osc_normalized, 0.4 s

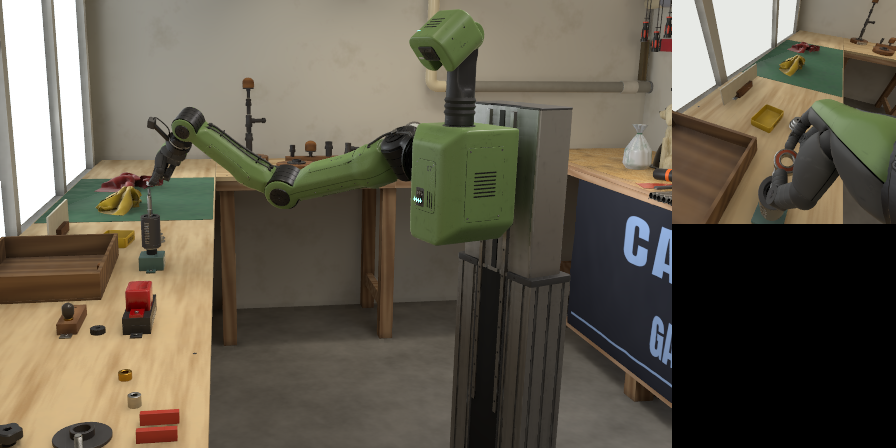R 558 -648 222, 44 -10 -89, -26 -97 -2, 16, tips 18 24 107, 17 66 108, 7 44 67, -10 42 59. Base. Camera 982 1304 565, -43 -87 -22, -90 44 1

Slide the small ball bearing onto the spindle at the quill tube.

[0.055, 0.012, -0.154, 0.003, 0.006, 0.014, 0.73, 0.000, 0.000, 0.000, 0.000, 0.000, 0.000, 0.000, 0.000, 0.000, 0.000, 0.000, 0.000, 0.000, 0.000, 0.000]
